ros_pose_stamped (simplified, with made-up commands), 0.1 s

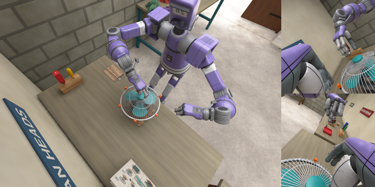R 447 80 307, -4 21 -98, 12 97 20, 66, tips 15 6 124, 24 87 125, 7 87 125, -10 40 66. L 414 321 349, 26 -45 -86, -43 74 -52, 0, tips 21 -44 81, 17 -48 124, 6 -44 75, -10 -40 66. Base. Camera 806 340 1040, -41 -30 -86, -70 71 8
right_pose: {position: {x: 0.4471, y: 0.0804, z: 0.3075}, orientation: {x: -0.059, y: -0.993, z: -0.102, w: 0.027}}
right_gripper: {position: 0.0661}
right_thumb: {thumb_x: 0.0148, thumb_y: 0.0060, thumb_z: 0.1245}
right_index: {index_x: 0.0239, index_y: 0.0870, index_z: 0.1254}
right_middle: {middle_x: 0.0065, middle_y: 0.0872, middle_z: 0.1254}
right_ring: {ring_x: -0.0103, ring_y: 0.0404, ring_z: 0.0657}
left_pose: {position: {x: 0.4141, y: 0.3207, z: 0.3490}, orientation: {x: -0.253, y: 0.930, z: -0.259, w: 0.069}}
left_gripper: {position: 0.0000}
left_thumb: {thumb_x: 0.0208, thumb_y: -0.0443, thumb_z: 0.0806}
left_index: {index_x: 0.0172, index_y: -0.0477, index_z: 0.1245}
left_middle: {middle_x: 0.0058, middle_y: -0.0438, middle_z: 0.0749}
left_ring: {ring_x: -0.0096, ring_y: -0.0405, ring_z: 0.0664}
base: {forward: 0.0000, left: 0.0000, turn_left: 0.000}

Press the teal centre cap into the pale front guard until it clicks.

right_pose: {position: {x: 0.4505, y: 0.0785, z: 0.3096}, orientation: {x: -0.062, y: -0.986, z: -0.147, w: 0.041}}
right_gripper: {position: 0.0662}
right_thumb: {thumb_x: 0.0149, thumb_y: 0.0060, thumb_z: 0.1245}
right_index: {index_x: 0.0239, index_y: 0.0867, index_z: 0.1253}
right_middle: {middle_x: 0.0065, middle_y: 0.0874, middle_z: 0.1254}
right_ring: {ring_x: -0.0103, ring_y: 0.0404, ring_z: 0.0651}
left_pose: {position: {x: 0.4142, y: 0.3211, z: 0.3486}, orientation: {x: -0.253, y: 0.930, z: -0.259, w: 0.069}}
left_thumb: {thumb_x: 0.0212, thumb_y: -0.0441, thumb_z: 0.0805}
left_index: {index_x: 0.0169, index_y: -0.0470, index_z: 0.1245}
left_middle: {middle_x: 0.0058, middle_y: -0.0438, middle_z: 0.0748}
left_ring: {ring_x: -0.0098, ring_y: -0.0398, ring_z: 0.0671}
